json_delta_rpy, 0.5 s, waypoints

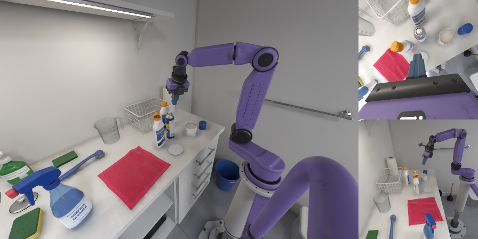R 454 49 299, 34 -9 -94, -39 -92 -5, 0. Camera 40 473 547, 57 -64 -51, -75 -67 0

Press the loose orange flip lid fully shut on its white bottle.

{"arm": {"position": {"x": 34.4, "y": 64.0, "z": -10.2}, "rotation": {"roll": -3.1, "pitch": 0.1, "yaw": 20.5}}}
